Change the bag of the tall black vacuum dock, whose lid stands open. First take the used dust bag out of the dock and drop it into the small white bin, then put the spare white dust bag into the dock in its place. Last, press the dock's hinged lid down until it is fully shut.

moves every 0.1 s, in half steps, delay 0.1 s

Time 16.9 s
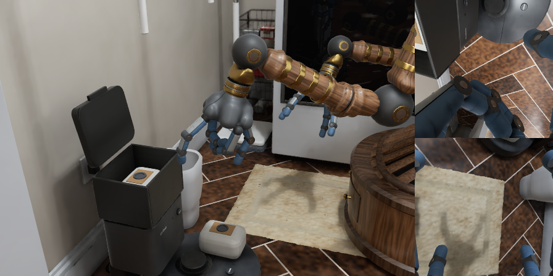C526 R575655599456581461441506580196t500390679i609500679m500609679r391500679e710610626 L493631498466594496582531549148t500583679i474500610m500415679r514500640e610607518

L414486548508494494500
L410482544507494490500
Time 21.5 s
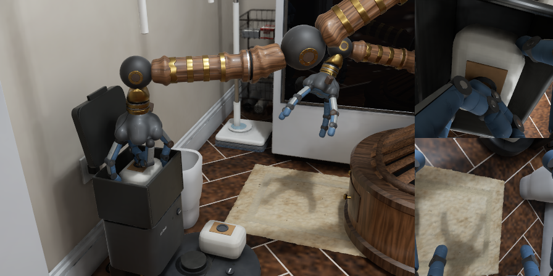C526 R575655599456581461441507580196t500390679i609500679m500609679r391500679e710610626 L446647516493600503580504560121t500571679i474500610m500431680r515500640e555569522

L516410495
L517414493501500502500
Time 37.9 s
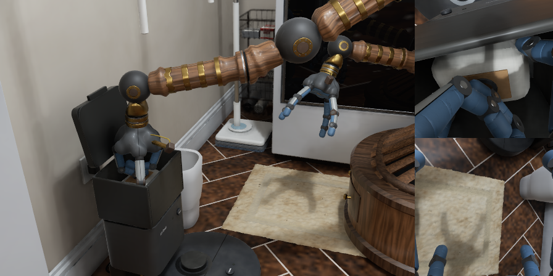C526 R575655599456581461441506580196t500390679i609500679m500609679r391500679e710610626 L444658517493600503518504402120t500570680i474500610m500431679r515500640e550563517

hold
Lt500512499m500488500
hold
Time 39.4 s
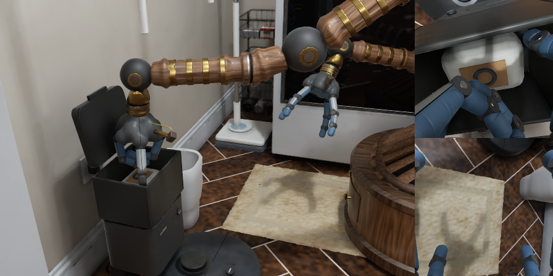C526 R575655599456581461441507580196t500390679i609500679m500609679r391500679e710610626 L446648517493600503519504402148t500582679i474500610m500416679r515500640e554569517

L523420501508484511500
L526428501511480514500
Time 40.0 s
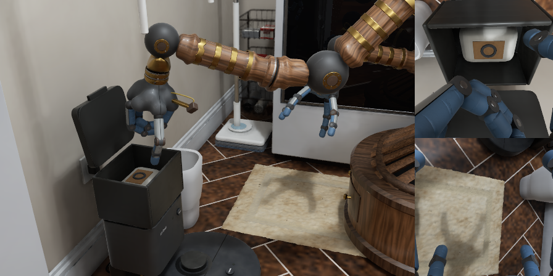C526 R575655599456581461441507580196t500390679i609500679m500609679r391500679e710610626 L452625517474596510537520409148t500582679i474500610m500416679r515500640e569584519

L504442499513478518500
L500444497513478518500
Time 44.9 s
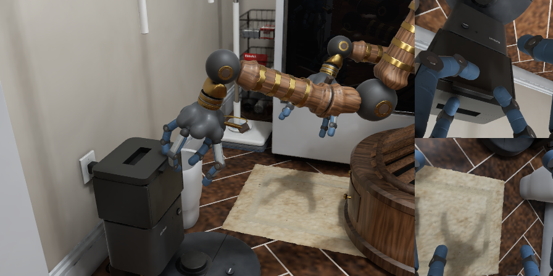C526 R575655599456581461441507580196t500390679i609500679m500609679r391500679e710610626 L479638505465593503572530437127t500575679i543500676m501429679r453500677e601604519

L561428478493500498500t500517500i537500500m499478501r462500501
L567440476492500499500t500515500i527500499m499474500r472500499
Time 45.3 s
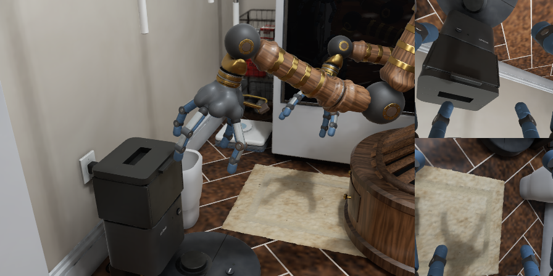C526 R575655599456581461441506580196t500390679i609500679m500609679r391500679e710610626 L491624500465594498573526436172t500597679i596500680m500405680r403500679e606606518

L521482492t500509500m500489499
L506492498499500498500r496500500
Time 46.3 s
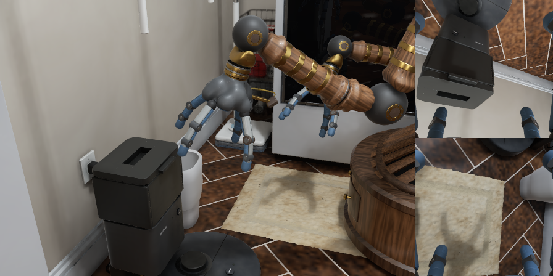C526 R575655599456581461441506580196t500390679i609500679m500609679r391500679e710610626 L495621498466594496573524436196t500610679i610500679m500391679r390500679e608607518

hold
hold
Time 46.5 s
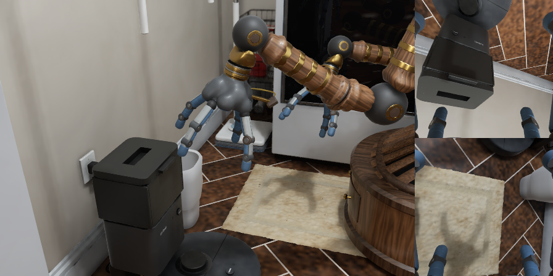C526 R575655599456581461441506580196t500390679i609500679m500609679r391500679e710610626 L495621498466594496573524436196t500610679i610500679m500391679r390500679e608607518

done
